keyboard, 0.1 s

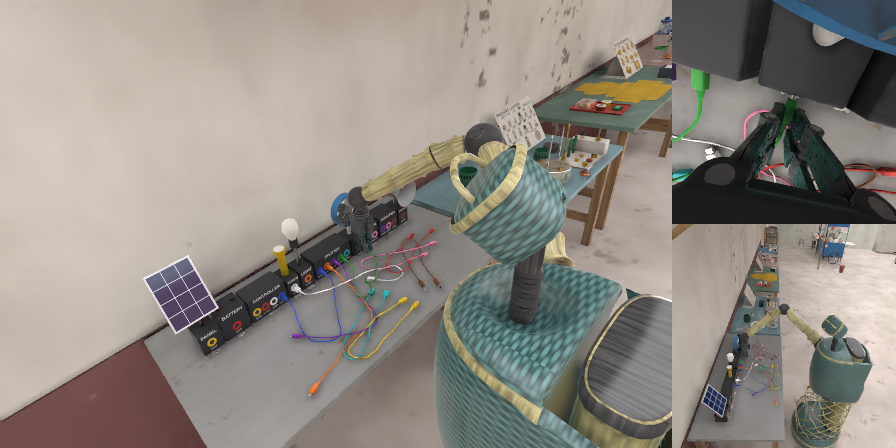R -9 922 1287, 1 100 0, 75 -1 66, 12. Base. Camera 976, -7 52 85, 99 14 0

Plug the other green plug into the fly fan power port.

> a1 f1 w2 x12
